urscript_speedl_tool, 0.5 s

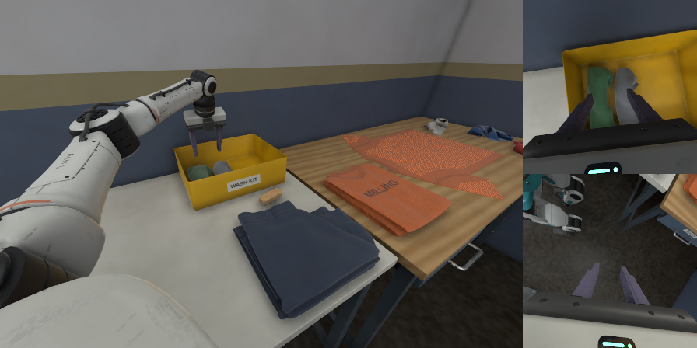R 434 235 -99, 3 98 18, 68 -15 72, 50. L -209 315 694, -15 95 29, 88 0 48, 80. Base. Head 43 31. Camera 457, 0 52 85, 100 0 0

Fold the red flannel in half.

speedl(in_tool([0.000, 0.000, 0.000, 0.00, 0.00, 0.00]), a=5) # right
rq_move(155) # right
speedl(in_tool([-0.002, -0.026, -0.032, -0.02, 0.00, 0.06]), a=5) # left
rq_move(115) # left
set_base([0.000, 0.000, 0.000])
set_head([0.00, 0.00])
